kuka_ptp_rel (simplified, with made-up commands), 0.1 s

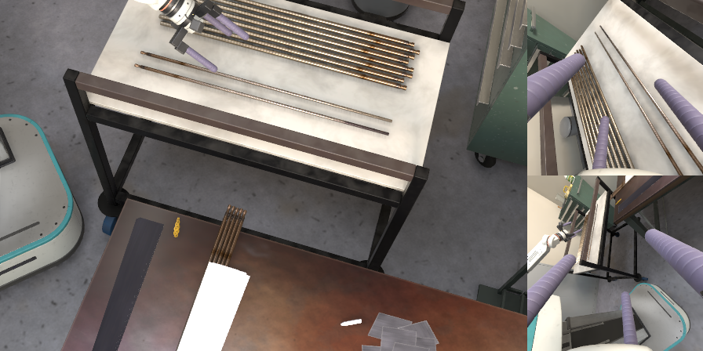R joints 117 82 48 141 127 28 -63, 414 -82 994, 17 89 -43, 97 -22 -8, 116. L joints 88 144 68 130 15 40 26, 275 727 891, 56 57 -60, 40 -82 -40, 116. Torso joints 714. Camera 1229 244 2278, -39 25 -89, 47 88 4

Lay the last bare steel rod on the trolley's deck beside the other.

END
